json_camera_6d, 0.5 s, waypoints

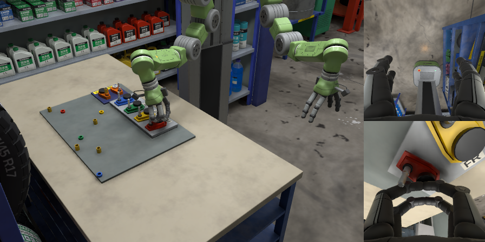R -72 -5 1406, 29 83 48, 17 -54 82, 0, tips 18 -8 124, 18 4 124, -18 5 128, -18 -5 128. L 546 -36 1392, 1 83 55, -86 29 -42, 126, tips 18 74 147, 18 -74 147, -18 -74 147, -18 74 147. Base. Camera 826, -1 -83 -55
{"right": {"position": [-0.072, -0.005, 1.406], "rotation": [-0.943, 0.156, 0.294, 0.168, -0.540, 0.825], "gripper": 0.000, "thumb": [0.018, -0.008, 0.124], "index": [0.018, 0.004, 0.124], "middle": [-0.018, 0.005, 0.128], "ring": [-0.018, -0.005, 0.128]}, "left": {"position": [0.546, -0.036, 1.392], "rotation": [0.514, 0.471, -0.717, -0.858, 0.294, -0.422], "gripper": 0.126, "thumb": [0.018, 0.074, 0.147], "index": [0.018, -0.074, 0.147], "middle": [-0.018, -0.074, 0.147], "ring": [-0.018, 0.074, 0.147]}, "base": [0.000, 0.000, 0.000]}

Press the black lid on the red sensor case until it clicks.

{"right": {"position": [-0.104, -0.042, 1.393], "rotation": [-0.934, 0.146, 0.325, 0.197, -0.547, 0.814], "gripper": 0.027, "thumb": [0.018, -0.024, 0.132], "index": [0.018, 0.024, 0.131], "middle": [-0.018, 0.024, 0.130], "ring": [-0.018, -0.023, 0.131]}, "left": {"position": [0.544, -0.035, 1.390], "rotation": [0.514, 0.470, -0.717, -0.858, 0.296, -0.421], "gripper": 0.126, "thumb": [0.018, 0.074, 0.147], "index": [0.018, -0.074, 0.147], "middle": [-0.018, -0.074, 0.147], "ring": [-0.018, 0.074, 0.147]}, "base": [0.000, 0.000, 0.000]}
